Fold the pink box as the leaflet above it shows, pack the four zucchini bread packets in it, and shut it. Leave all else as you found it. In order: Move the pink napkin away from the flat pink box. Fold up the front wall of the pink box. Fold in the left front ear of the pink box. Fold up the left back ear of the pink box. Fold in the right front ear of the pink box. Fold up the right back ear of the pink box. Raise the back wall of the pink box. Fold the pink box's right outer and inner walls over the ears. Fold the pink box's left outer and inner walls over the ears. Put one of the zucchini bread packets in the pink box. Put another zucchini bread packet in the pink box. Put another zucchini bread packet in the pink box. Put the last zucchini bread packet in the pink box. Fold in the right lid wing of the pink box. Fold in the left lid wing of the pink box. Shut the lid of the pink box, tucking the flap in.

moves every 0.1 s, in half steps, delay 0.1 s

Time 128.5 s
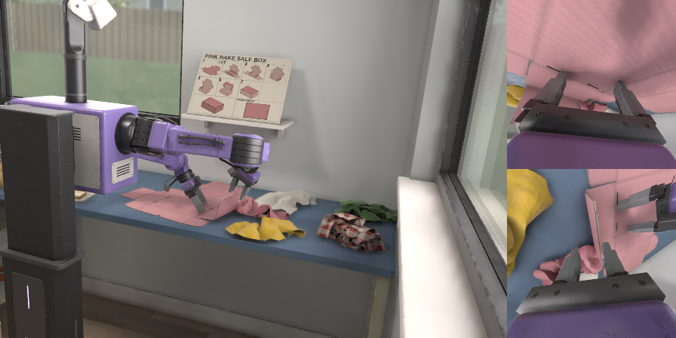C514 R496628654474589536421459544042e500562552 L462651677552586500501499600088e352586673

R488498505492500492495 L435476521507522522500e471480526
R477496511483500484500 L413486528509528531500e465480526
R471498516479500478500 L403494536510532535506e465478526
R471510516479500478500 L398496539509534537500e467476525
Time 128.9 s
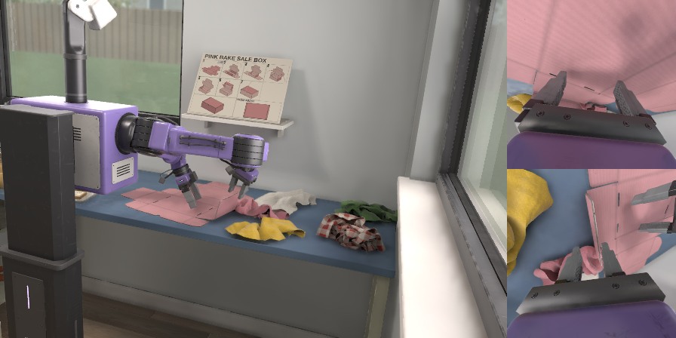C514 R493627655479593530418466547037e501563556 L452647681540592498513496599094e347582677

R478524515483500484494 L395498540509536537500e467474525
R483538510 L394498540509536539500e470474522
R486548507 L392498540509536539500e468472521
R486552505 L392496540509536539500e469474519
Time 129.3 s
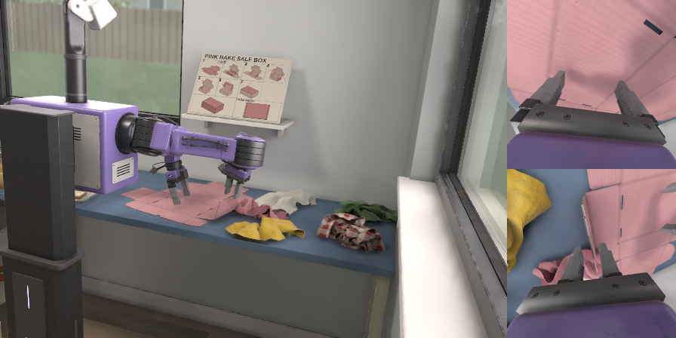C514 R490632657486596524416475549031e502565561 L436647687522598498532495595094e342579680

R488552505500500498492 L394498540509534539500e473476516
R488548505e500520510 L407502537508530535500e474480512
R491544504500500498488 L423512529506526528500e482490508
R493530502 L450522521e489502503
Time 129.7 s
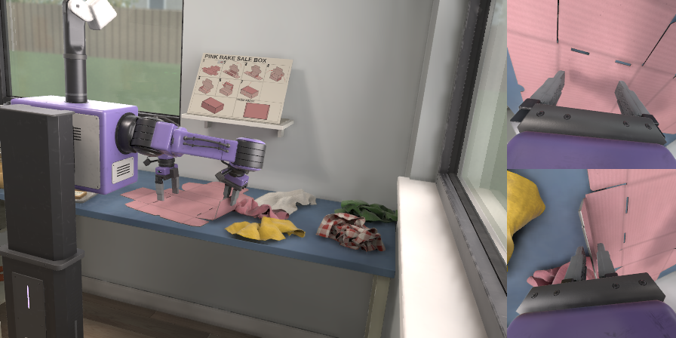C514 R489639658486596524416476549011e502568563 L422647692504600500547498588094e338575682

R498518501500500500489 L472530512502510511500e499512498
L488534505
R502504500 L496532501
L498528500
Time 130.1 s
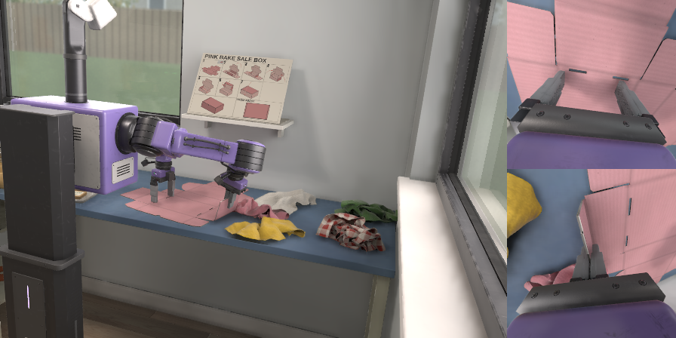C514 R488641658486596524416476549006e502569564 L419652694499600500551500586094e338577682

L498522500
L500516500
L498518500
hold
